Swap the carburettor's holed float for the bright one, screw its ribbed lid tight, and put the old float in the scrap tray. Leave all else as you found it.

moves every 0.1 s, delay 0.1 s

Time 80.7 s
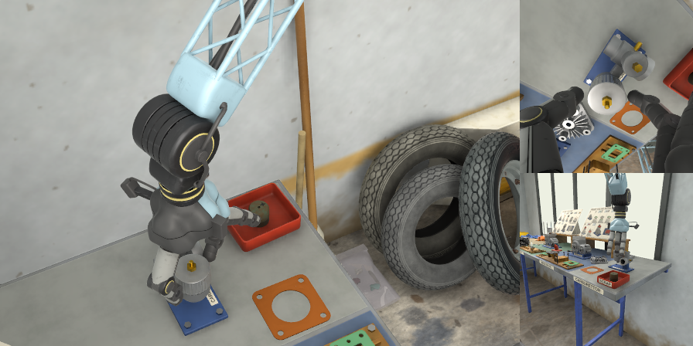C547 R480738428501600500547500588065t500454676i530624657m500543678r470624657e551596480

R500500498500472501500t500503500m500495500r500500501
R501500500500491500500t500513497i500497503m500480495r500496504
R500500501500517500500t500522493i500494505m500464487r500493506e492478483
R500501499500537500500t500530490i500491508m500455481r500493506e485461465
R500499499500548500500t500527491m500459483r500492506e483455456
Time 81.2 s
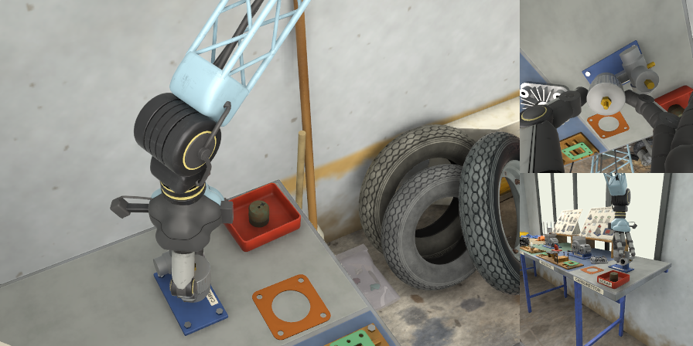C547 R480739428500600500516500599048t500463675i530622659m500534677r470621660e552599483

R500499500500549500500t500528491i500492506m500458483r500492506
R499499500500548499500t500526492i500492506m500459484r500492506
R499499500500547499500i500492505m500460485r500492505
R500499500501547500500t500525493i500493504r500492505e495487481
R500499500501548500500m500461485r500492505
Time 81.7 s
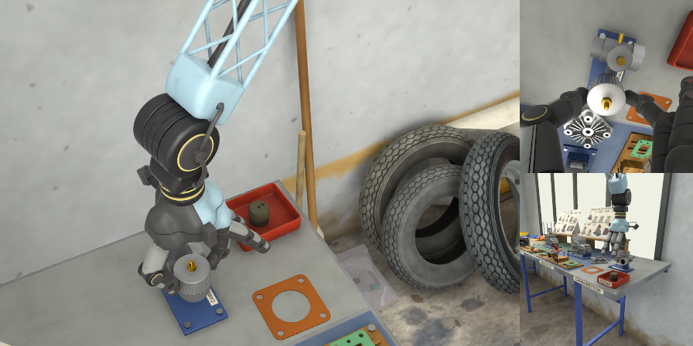C547 R479739428500600500584500555047t500464675i530610669m500534677r470610669e547586469

R500499501500549500500i500494503m500461486r500492504
R500499501500549500500t500515496i500497502m500476493r500497502
R500499501500550500500t500503499i500501500m500496499r500503498e495487476
R500499500501548500500t500499500i500503498m500501500r500506497
R500499500501533500500i500503498
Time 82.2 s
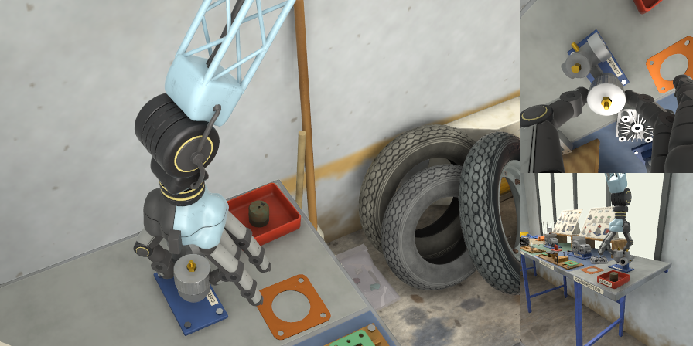C547 R479739428500600500596500473048t500463675i530604672m500535677r470602673e545580459

R500499500500513500500t500499500
R500500501500485500500m500500499
R500500501500463500500t500496500m500503500
R501501500500451500500t500492500i500508495m500508500r500508494
R500500500500449500500t500491501i500513491m500508501r500512492e506516529
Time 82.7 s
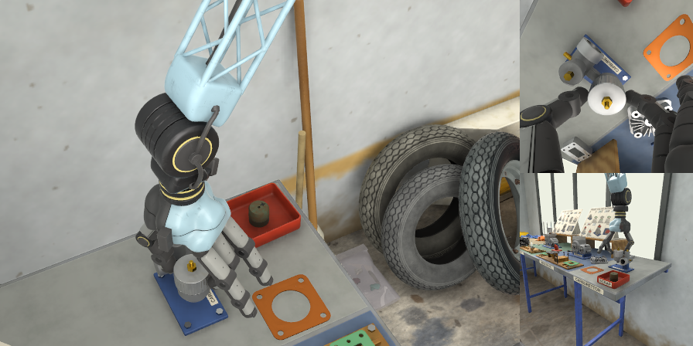C547 R479738428500600500594500467054t500461675i530606671m500538677r470607671e544579458

R501500499500450500500t500495501i500514490m500505501r500513491
R500500500500452500500i500510492m500501500r500510492
R500500500500453500500i500506495r500506495
R500500499499453500500i500503497r500505496e506516521
R501500499499453500500i500502498e510528532
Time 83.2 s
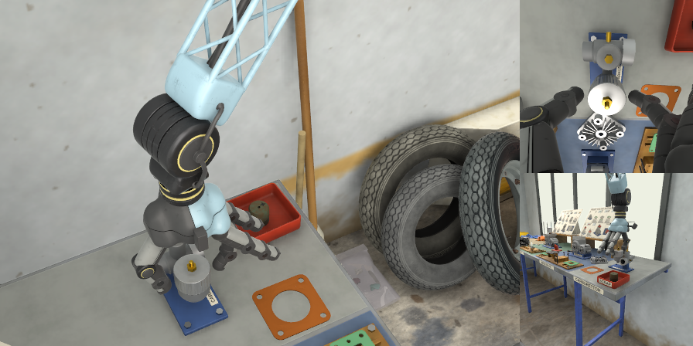C547 R479738428500600500587500550067t500454676i530622659m500544678r470620661e547586469

R501501500500453500500t500503500i500501499m500497500e514539539
R500501501500454500500t500506500m500494500e512533530
R500500500499455500500t500509500m500491500e509523520
R500499499499466501500t500503500m500498500e506515513
R501500499500482500500t500510498i500500499m500486497r500500499
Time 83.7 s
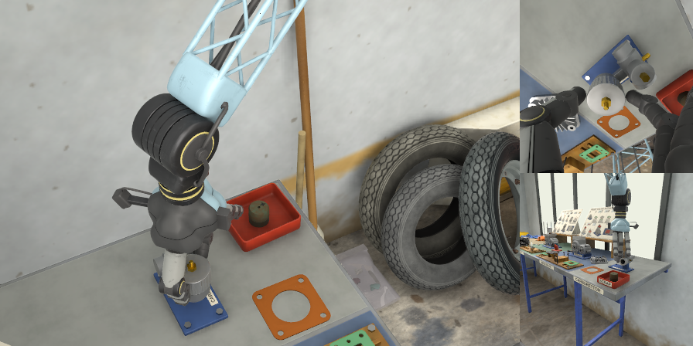C547 R479738428501600500523500597058t500458676i530622659m500539678r470623659e552600483

R500501500500507500500t500520495i500497502m500470491r500497502e496488491
R500500499500531500500t500530490i500494505m500455482r500494505e487465471
R500500499500545500500t500529490i500494505m500456482r500494505e484453458
R500499500500549500500t500529490i500495504m500456482r500495504
R500499500501548500500t500527492i500496503m500458484r500496503e492478474
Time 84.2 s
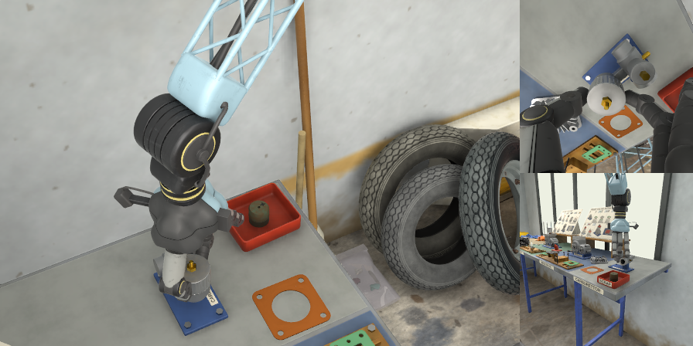C547 R480739428500600500541500591047t500464675i530614666m500535677r470614666e549592476

R500499500501548500500t500526492i500496503m500459485r500496503
R499499500500547500500m500461485
R500499500500547500500t500525493m500461486r500498501
R500499501500548500500t500524493i500498501m500462486r500498501
R500499501500549500500t500520495i500499501m500469490e495487479
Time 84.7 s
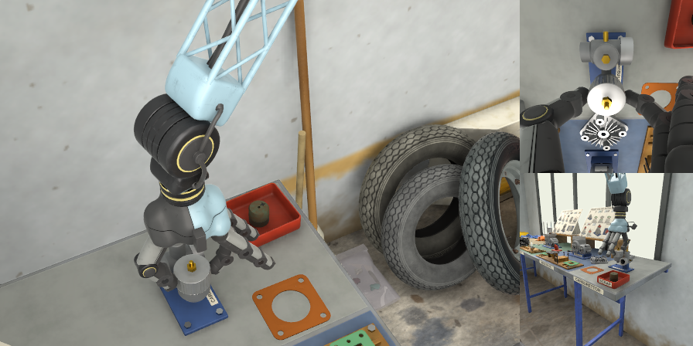C547 R479739428500600500595500531047t500464675i530609669m500534677r470609670e546584466

R499499501500550500500t500508498i500501500m500488497r500501500
R499499500501550500500t500500499m500501500
R500499501501540500500t500499500r500501500
R500499500500522500500
R501500500500496500500t500499500m500499500
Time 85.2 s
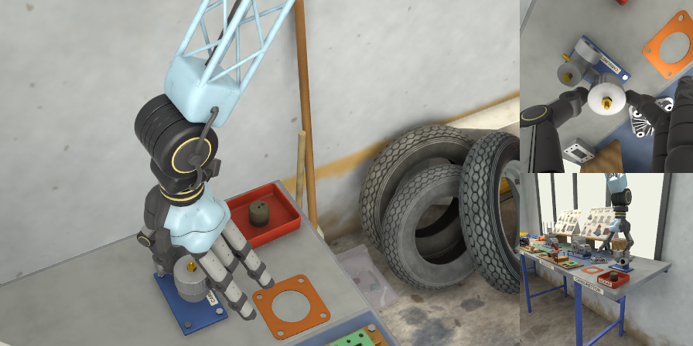C547 R479739428500600500587500451052t500462675i530608670m500537677r470608670e544578456

R501500500500470500500t500498500m500501500
R501500500500454500500t500493500i500506496m500506500r500505497
R500500500500450500500t500492500i500507495m500507500r500510493
R500500500500450500500i500513490r500511492
R500501499500451500500t500497501i500510492r500509493
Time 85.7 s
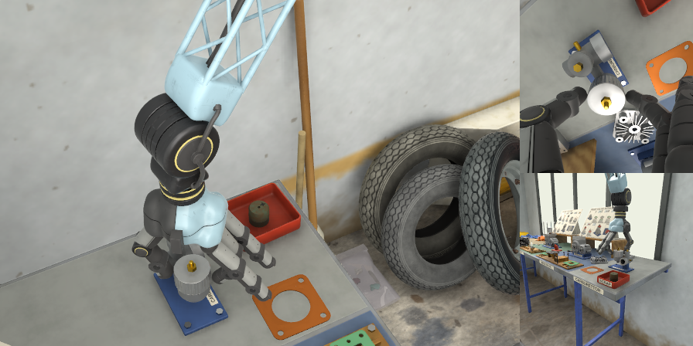C547 R479738428500600500600500495061t500457675i530611668m500541678r470613667e545581462

R500500499499452500500i500509492r500507494
R501500500500453500500
R501500500500453500500i500504496r500503497e508520526
R500500499499453500500t500502500m500499501r500502498e513532537
R500501501499454500500t500505500m500496501e513536536
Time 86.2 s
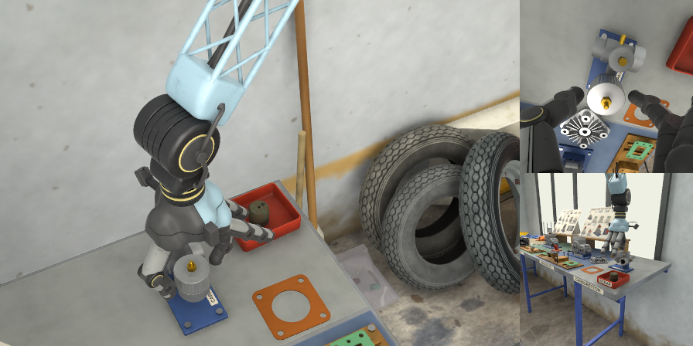C547 R479738428500600501570499571067t500454676i530623658m500544677r470623659e548589472

R500500501499455500500t500508500m500492501
R500500499500461501500t500511500m500490500
R500500499500475501500t500506499i500499501m500491498r500502498
R500500500500489500500t500517496i500495504m500475493r500499501
R500500500t500524492i500493506m500463486r500495504
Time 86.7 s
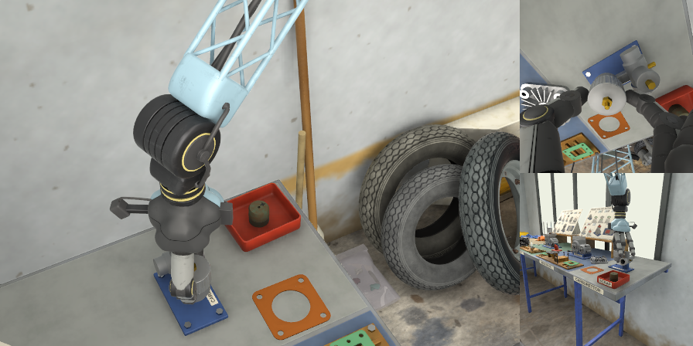C547 R480739428500600500509500600051t500462676i530624657m500537678r470622660e552599482

Ri500492506m500466488r500492506
Ri500492506r500491507
Rt500522494i500492506m500468489r500492506
R500499499500501500500t500521494i500492505m500469490r500492505
R500499499500515500500i500492505r500496503e495485488
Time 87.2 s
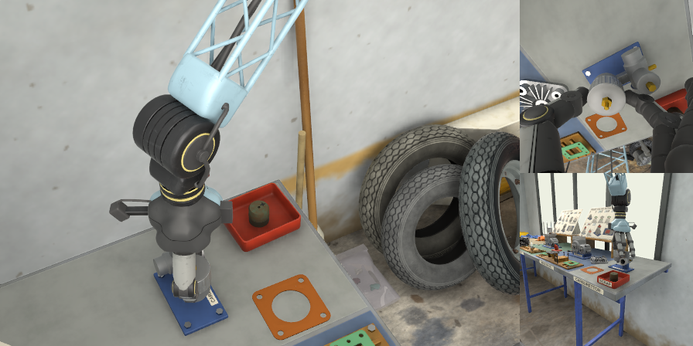C547 R480739428500600500506500600047t500464675i530614665m500534677r470612667e552599482

R500499499500532500500t500520494i500492505m500470490r500497502e489470472
R500499500500544500500t500520495i500492505r500496502e488466467
R500498500500547500500i500492504m500470491r500499501
R500499500500548500500t500519495i500491504r500499501
R500499500500548500500i500493503m500470491r500498501
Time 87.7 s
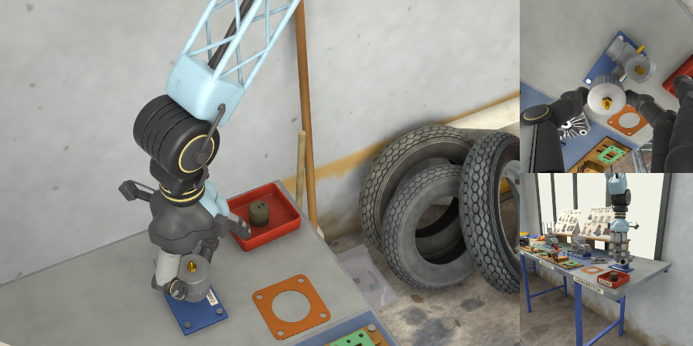C547 R479739428500600500556500583047t500464675i530601673m500535678r470605672e548588472

R500499500500547500500m500471491r500500499
R500499500500547500500t500518495r500502499
R500499500500548500500e495488480
R500499500500549500500t500515497m500477494r500505497
R500499500501550500500t500506499m500491498r500499500
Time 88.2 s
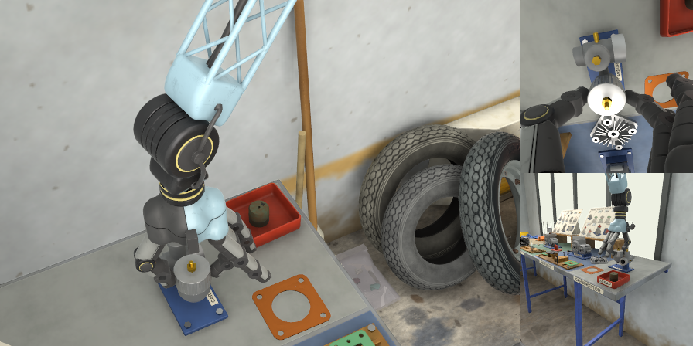C547 R479739428500600500599500515047t500464676i530595676m500535678r470604673e546583464

R500499500501550500500t500499500m500500501r500496502
R500499500500540500500m500501500
R500499500500522500500
R500500500500496500500t500500499m500500499
R501500500500470500500t500497500i500506497m500502500r500510494
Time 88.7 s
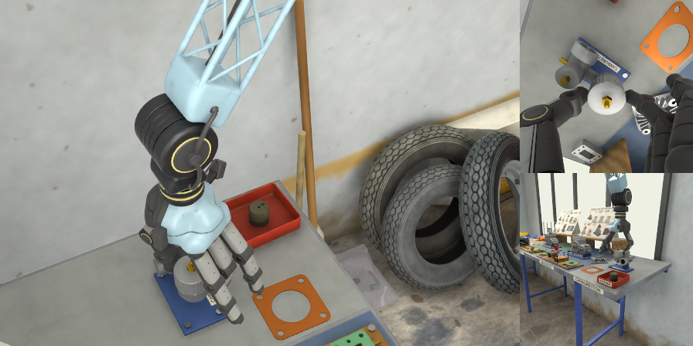C547 R479739428500600500584500446052t500462676i530595676m500537678r470596677e544579456

R501500500500454500500t500493500i500513494m500506500r500513492
R500500501500450500500t500490500i500520489m500508500r500518488
R500500500500450500500t500493500i500519488m500505500r500522485
R500501500500451500500t500497500i500515489
R500500500500452500500i500510492r500512491
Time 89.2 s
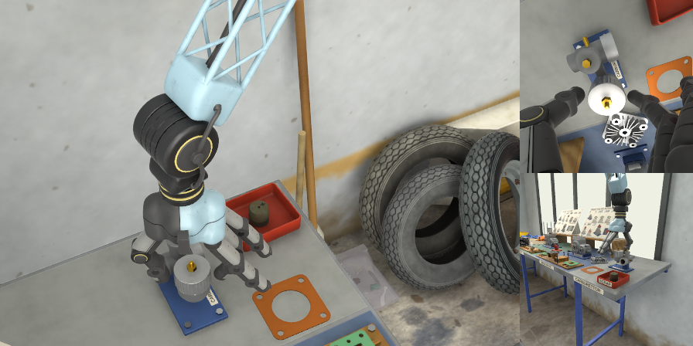C547 R479739428500600500599500512066t500454676i530613666m500543678r470608670e546583465

R501500500499452500500i500506495r500505496e507518525
R501500499499451500500i500504497r500505496e512532538
R501500499499450500500t500502500m500498500r500506494e517544546
R500500501500452501500t500506500i500501499m500494500e515538536
R500500500500454501500t500509500m500491500
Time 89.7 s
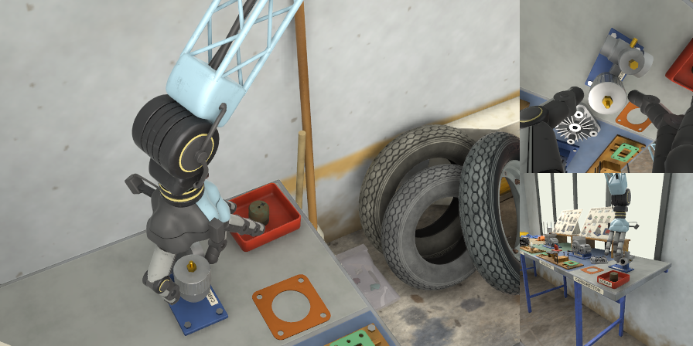C547 R480739428501600500555499583066t500454676i530625657m500543678r470621660e551596480

R500500499500463500500t500511500m500495500
R500500499500479500500t500508499i500501499m500488498r500499501
R500501500499502500500t500516496i500499501m500472492r500496503e497491494
R501501500500526500500t500525492i500495504m500458484r500494505e490471477
R500500499500543500500i500492506r500492506e484456460
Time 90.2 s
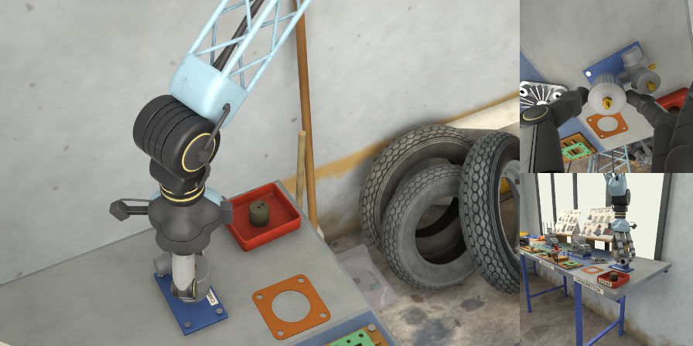C547 R480739428500600500511500599049t500463675i530621661m500536678r470623658e553601484

R500500499501549500500t500527491i500492506m500460485r500492506e484459455
R499499500500548500500t500524492i500492506m500462486r500492506e489471465
R500499500500548500500t500523493i500492505m500464487r500492505
R500499500500548500500t500522494m500465488r500492505
R500499500500549500500m500466489r500492505
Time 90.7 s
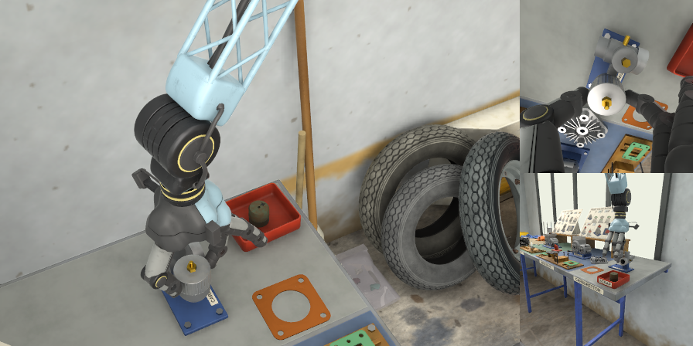C547 R479739428500600500578500563047t500464675i530610669m500535677r470611667e546585467

R500499500500549500500t500521494i500495503r500493504
R500499500500549500500t500518495i500495503m500471491
R500499500501549500500t500508498i500498501m500488497r500501500e495489476
R500499500500550500500t500499500i500503498m500500501r500504498
R499499500500542500500m500501500
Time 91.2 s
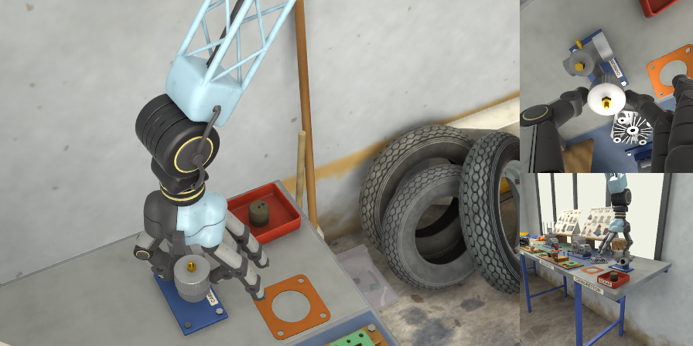C547 R479739428500600500598500482048t500463675i530602673m500535678r470603672e544579458

R500499500500525500500
R500500500500499500500t500499500m500500499r500501499e499500497
R501500500500472500500t500498500m500501500e501504509
R501500500500455500500t500493500i500505497m500506500r500505497
R501500501500450500500t500491500i500512492m500508500r500510493
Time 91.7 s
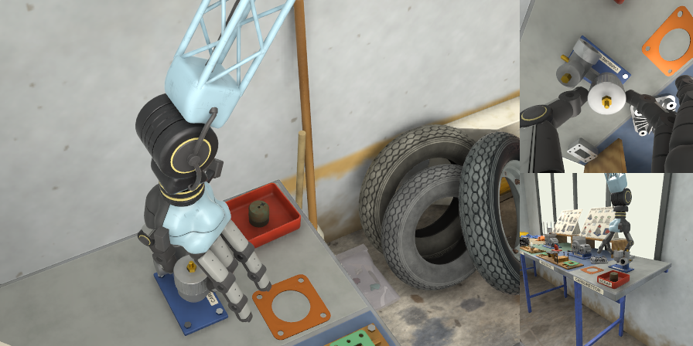C547 R479739427500600500591500459053t500461675i530606671m500537678r470606670e544578454

R500501500500450500500t500493500i500514490r500513491
R500500500500450500500t500497500i500512491m500503500r500512492
R501501499500451500500i500508493r500509494e508522533
R501500499500451500500i500505496e512533544
R500501500499451500500i500503497r500501499e516544550
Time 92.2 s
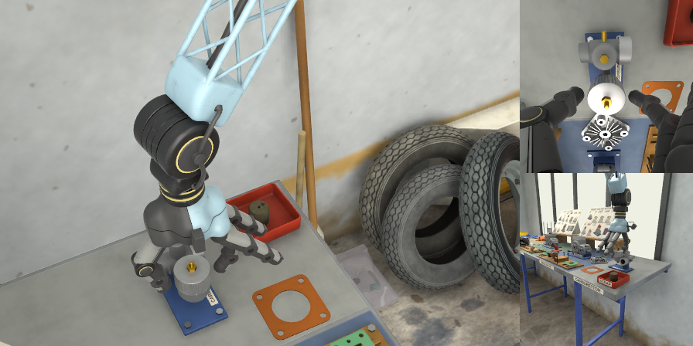C547 R479739427500600500590500544067t500454675i530621660m500544678r470623659e546585467

R499500500499451500500t500501500m500498500r500501499e518550547
R500500500500454500500t500505500m500495500e516541535
R500500500500456501500t500508500m500492500
R500500499499462501500t500511500m500489500
R500500499499476500500t500505500i500499501m500491499r500501499
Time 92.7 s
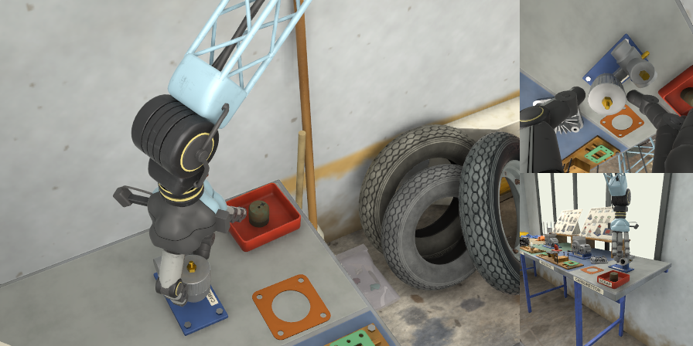C547 R479739428500600501528499596060t500457675i530624657m500540678r470623659e553604486

R501500499500496500500t500515497i500494505m500476494r500498501e498493496
R501501499500521500500t500524492i500493506m500461485r500495504e491475482
R501500499500539500500t500528490i500492506m500457482r500493506e484457465
R500500499500547500500t500528491i500492506m500458483r500494504e483453456
R500499500500548500500t500526492i500492506m500460485r500495503
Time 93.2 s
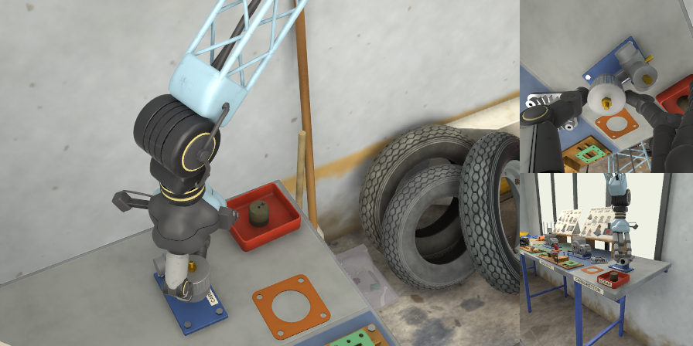C547 R479739428500600500534500594047t500464675i530618662m500535677r470615665e551596480

R500499500500548500500t500525493i500492505m500461486r500496503e493479476
R500499500500548499500t500524493i500492505m500462486r500492505
R500499500500547499500t500523493i500492505m500463487
R500499500501547500500i500492505m500464487r500497502
R500499500501548500500i500492505m500465488r500497501
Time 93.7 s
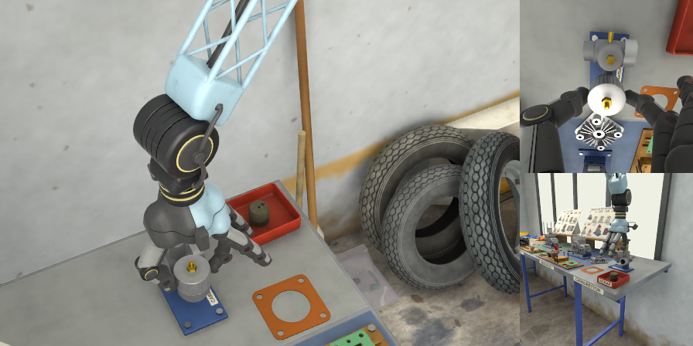C547 R479739428500600500592500539048t500464675i530606670m500535677r470605672e546585467

R500499499500549500500t500513497i500497501m500480495r500499501
R500499499500551500500t500501500i500504497m500498500r500499500
R500499500500547500500t500499500m500501500r500501499e496489479
R500500500500531500500
R500500500500510500500t500500499i500502499
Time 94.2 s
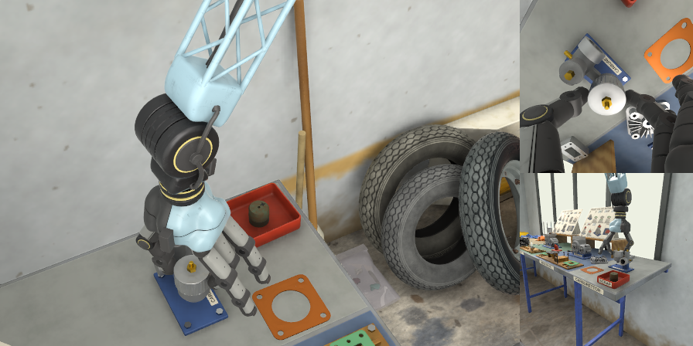C547 R479739428500600500590500456051t500462675i530603672m500537678r470603673e544579458

R501500500500482500500t500499500m500500499r500501500
R501500500500461500500t500496500m500503500
R500500500500451500500t500492500i500509494m500507500r500510494
R500500500500450500500t500491500i500514491r500512491
R500500500500451500500t500495500i500515490m500504500r500514489
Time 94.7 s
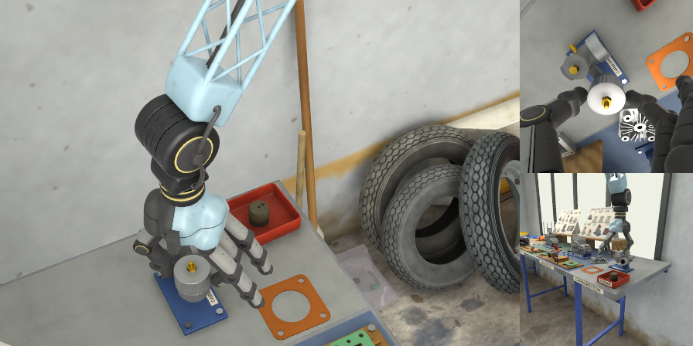C547 R479739428500600500599500486058t500459675i530607670m500540678r470607671e545582462

R500500499500452500500i500510493r500509492
R500500500500452500500i500506495r500509493
R501501499499451500500r500508493e509526531
R501500500499450500500t500500501i500502498r500508493e515540544
R501500501499452500500t500503500m500496500e517546544
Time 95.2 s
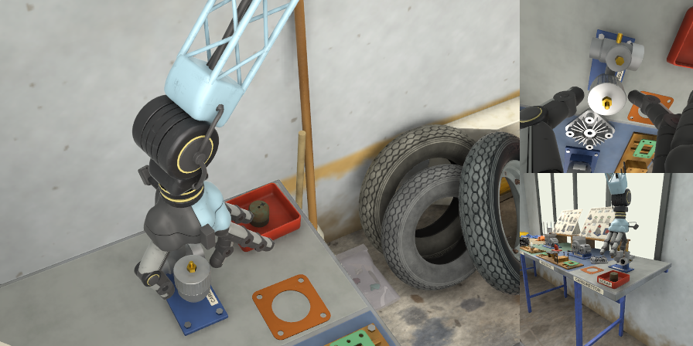C547 R479739427500600500575499566066t500454675i530624658m500544678r470619662e548589472

R500500501500454501500t500507500m500493500
R500500499500457501500t500510500m500490500e506517513
R500500498500470501500t500503500m500496500
R500500500500485500500t500511498i500499500m500483496r500501499
Rt500521494i500497503m500466489r500498502
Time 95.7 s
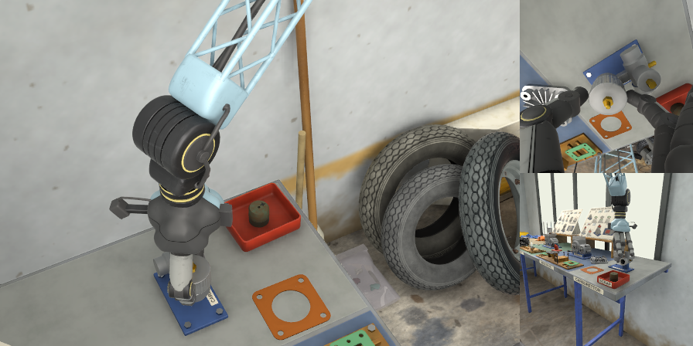C547 R479739428500600500510500599054t500461676i530622659m500538678r470621660e553603485

R500500499500499500500t500530490i500494505m500455481r500494505
Rt500527491i500494505m500458482r500492506
Rt500528491i500493505m500457482r500492506
Rt500526492i500493505m500459484r500494505
Rt500525493m500461486r500494504
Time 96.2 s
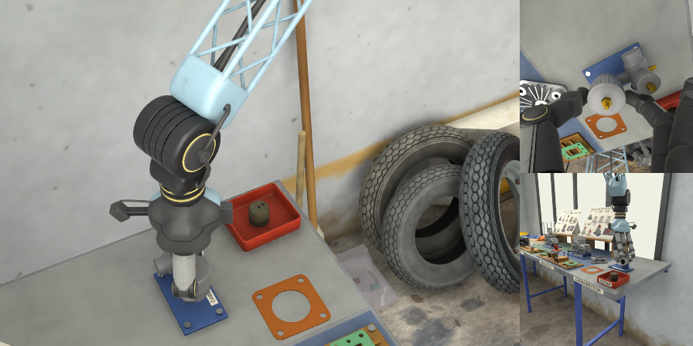C547 R479739428500600500506500600047t500464675i530613667m500534677r470613667e553603485

R500499499499502500500t500523494i500499500m500463487r500496503
R500500499499517500500t500522494m500464487r500498501e494481487
R500500499500535500500m500464488e486462468
R500500499501546500500t500521494m500466488e483454456
R500499499500549500500t500520494m500467489e487467464
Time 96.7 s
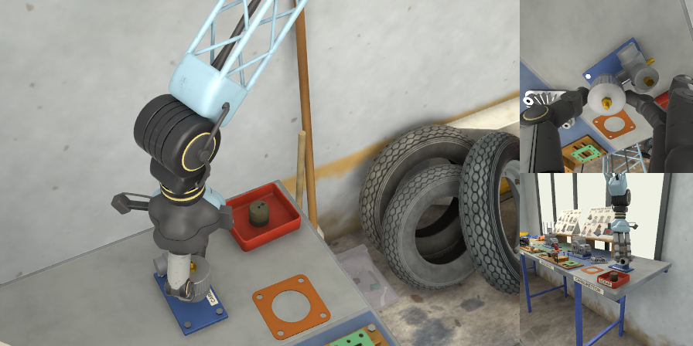C547 R479739428500600500528500596047t500465675i530603674m500535677r470605672e551596480

R500499500500548500500
R500500500500548500500t500519495
R500500500500547500500m500468490
R500500500500548500500
R500500500500548500500t500518495m500469490e496488481
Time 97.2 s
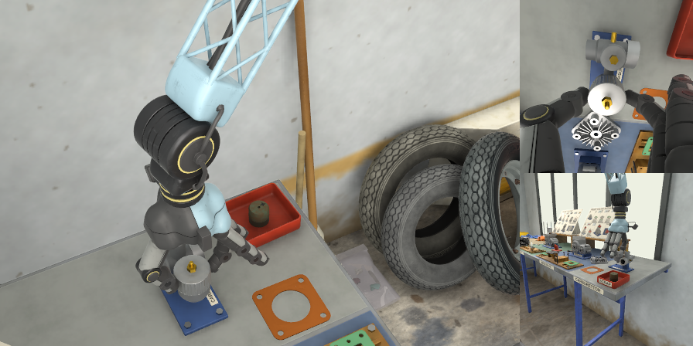C547 R479739428500600500590500543047t500464675i530602674m500535677r470603673e546585467

R500500500500549500500t500513497i500504497m500478494r500504498
R500499500500550500500t500504499i500501499m500493499r500501499
R500500500500550500500t500499500i500501500m500501500r500499500
R500500500500536500500r500499501
R500500499500518500500m500501500r500496502
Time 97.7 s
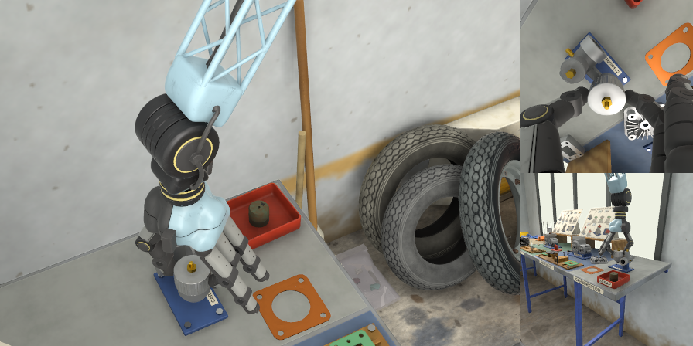C547 R479739428500600500592500460050t500463675i530599676m500536678r470603673e544580458

R500500500500490500500t500499500
R501500500500466500500t500496500i500505497m500503500r500503498e501506510
R501500500500452500500t500492500i500511493m500507500r500513492e504511522
R500499500500450500500t500490500i500516489m500508500r500516489
R500500501500450500500t500494500m500505500r500513491
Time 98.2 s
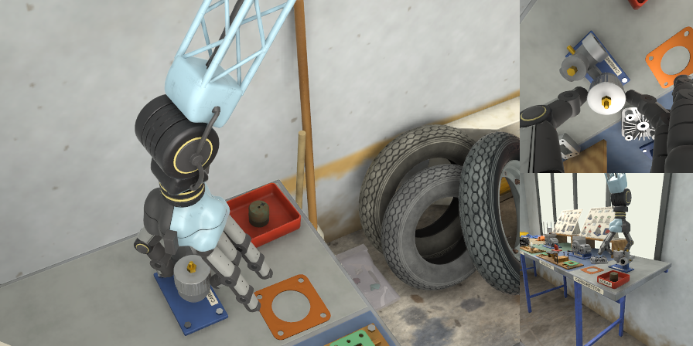C547 R479739427500600500598500481057t500459676i530606671m500540678r470605672e545581460

R500500500500451500500i500506495r500511491
R500500499500453500500i500505496r500509492
R501501499500452500500t500501500i500505496e507519524
R501501500500450500500r500505496e513534539
R501501500499450500500t500503500i500507494m500497500r500506495e517544545
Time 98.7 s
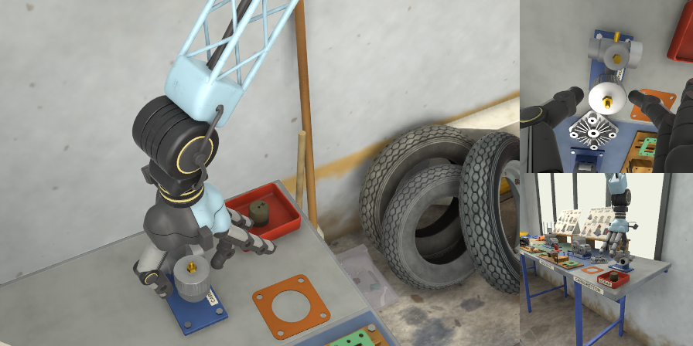C547 R479739427500600500579499562068t500453676i530618663m500544678r470619662e547588471

R500500501499454500500t500506500m500494500e514535533
R500500500499456501500t500509500m500491500
R500499498500466501500t500506500m500494500
R500500499500481500500t500508499i500499501m500487498r500499501
R500500500500505500500t500518496i500495504m500471492r500496504e495491491
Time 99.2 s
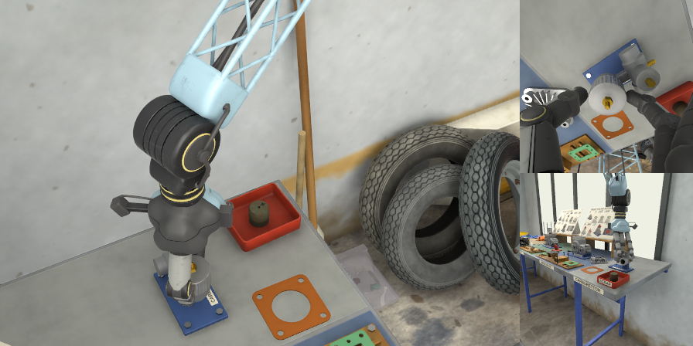C547 R479739428500600500513500599055t500460676i530625657m500538678r470624657e553602484

R500501500500528500500t500528491i500492507m500456483r500492507e489471475
R500500499500544500500t500528490i500492507m500457482r500491507e484456459
R500499499500549500500t500529490i500492506m500457482r500492506e484459455
R499499500500548500500t500526492i500492506m500459484r500492506
R499499500500548500500t500525493i500492505m500461486r500492505
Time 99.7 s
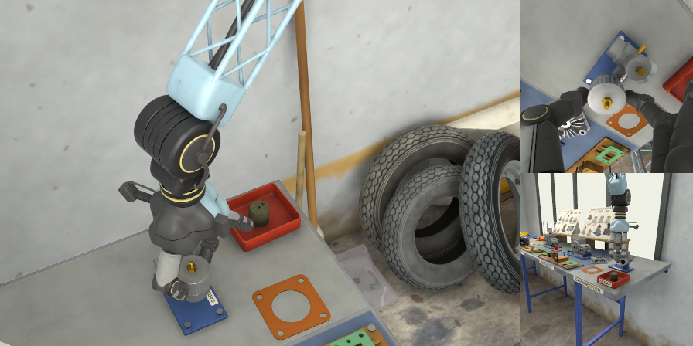C547 R479739428500600500555500584048t500464675i530615665m500535677r470614666e548588472

R500499500500549500500t500524493i500492505m500462486r500492505e495488481
R500499500500549500500t500524493m500463487
R500499500501549500500t500523493i500493504m500464487r500494503
R500499500500549500500t500519495i500496502m500471491
R500499500500549500500t500507499i500499500m500489498r500499500e496488478
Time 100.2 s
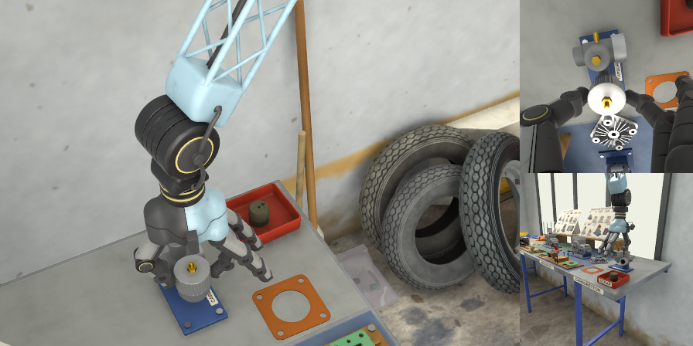C547 R479739428500600500599500514048t500464675i530605672m500535678r470605672e545582461

R500499500500550500500t500499500i500504498m500500501r500504498
R500499500501540500500m500501500
R500500500500523500500
R500500501500496500500t500500499m500500499
R500500501500470500500t500498500m500502500
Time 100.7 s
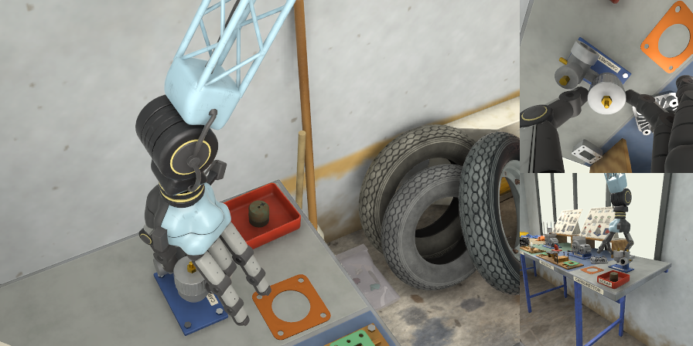C547 R479739427500600500584500446052t500462675i530607671m500537678r470606671e543577452

R501500500500453500500t500493500i500505497m500506500r500505497
R501501500500449500500t500491501i500511492m500508500r500511492
R500500500500450500500t500494501i500513490m500506500r500513490
R500500500500451500500i500510492m500502500r500512491
R501500499500451500500t500499500i500510492r500508493e508521532
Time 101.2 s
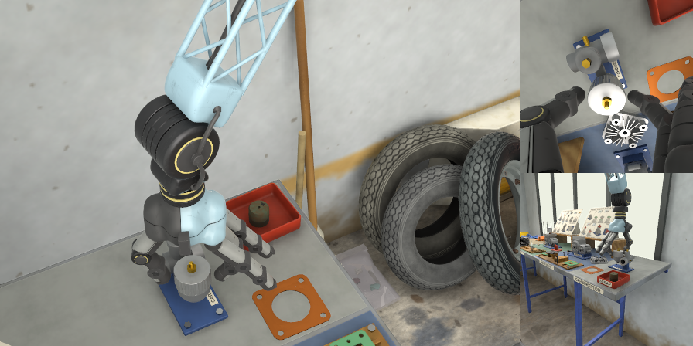C547 R479739428500600500599500513066t500455676i530614666m500544678r470615665e545582462

R501500499499451500500i500509493r500505496e512534544
R501501500499451500500i500505496e516545550
R500500500499452500500t500502500m500498500r500502498e517549545
R500500499500454501500t500506500m500495500e514539532
R500500499500456501500t500509500m500491500
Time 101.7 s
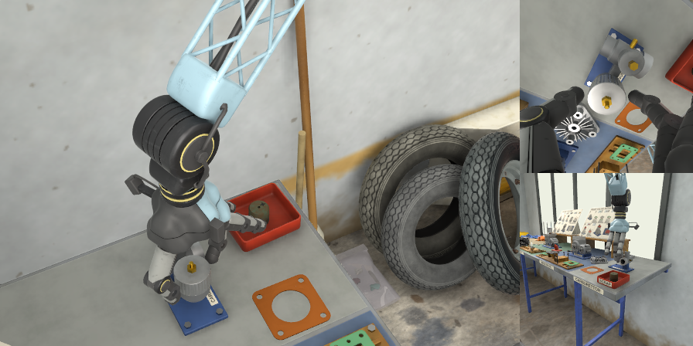C547 R480739428501600500555500583067t500454676i530624657m500544678r470624657e551599482

R500500499500463501500t500510500m500489500
R500501500500478500500t500507499i500498502m500489498r500498502
R500500499500499500500t500516496i500495505m500475493r500494505e498494496
R500500499499523500500t500525492i500493506m500461485r500493506e490476481
R500500499500540500500t500524492i500492507r500492506e485457465
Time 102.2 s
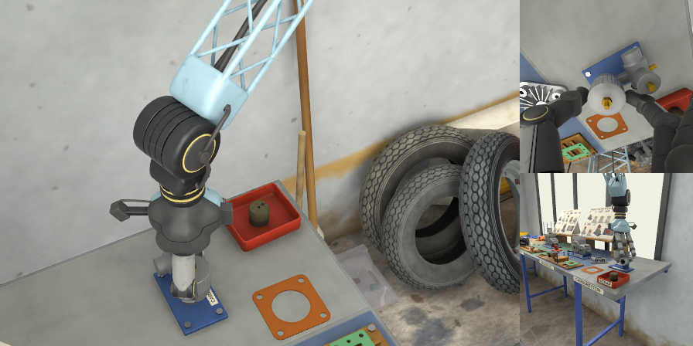C547 R479739428500600500510500599049t500463676i530623659m500536678r470623658e553604485

R500499500500547500500t500525492i500492506m500462486r500492506e483455457
R500499500500548500500t500523493i500492506m500463487r500492506e488467465
R500498500500548500500i500492506m500464488r500492505
R500499500500547500500t500522493i500492505m500465488r500492505
R500499500500547499500t500522494i500495503r500492505
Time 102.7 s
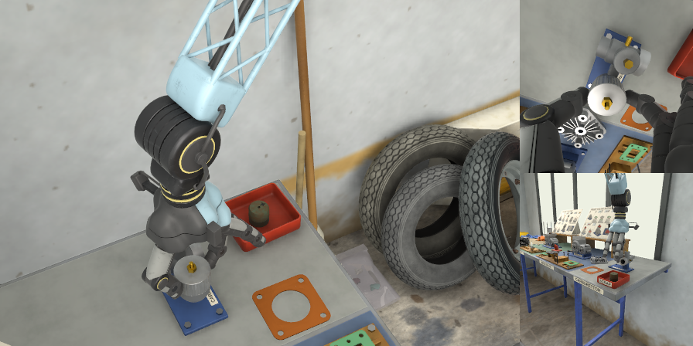C547 R479739428500600500576500565047t500464675i530611668m500535677r470611668e547587470

R500499500500548500500i500498501m500466489r500492505
R500499500500548500500t500521494i500496502r500492505e495487479
R500499500501549500500t500511498i500498501m500482496r500498501
R500499499501550500500t500501500i500501500m500499500r500505497
R500499500500546500500t500499500i500502499m500501500
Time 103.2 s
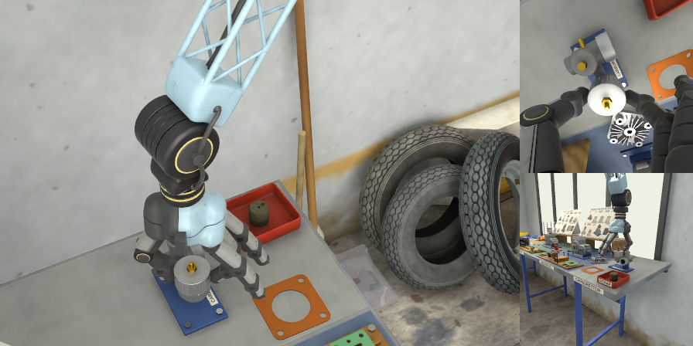C547 R479739428500600500599500487048t500464675i530604672m500535678r470600674e545581461

R500499500500530500500
R500499500500508500500t500500499
R500500499500479500500t500499500m500500499
R501500500500459500500t500495500i500502499m500504500r500501499
R501500501500450500500t500491500i500510493m500508500r500510494
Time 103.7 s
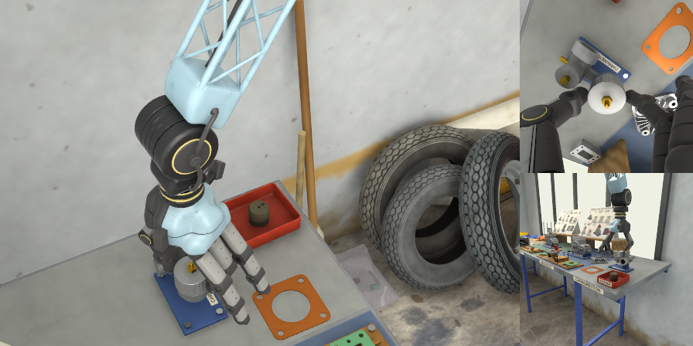C547 R479739427500600500589500455052t500462675i530606671m500537678r470606671e544579457

R501500500500450500500t500491500i500512492m500506501r500514491
R500501499500451500500t500495500i500514489r500514490
R500500499500452500500i500510492r500509493
R500500501500453500500i500507494r500505495e506515522
R501500499499451500500r500503497e510526533
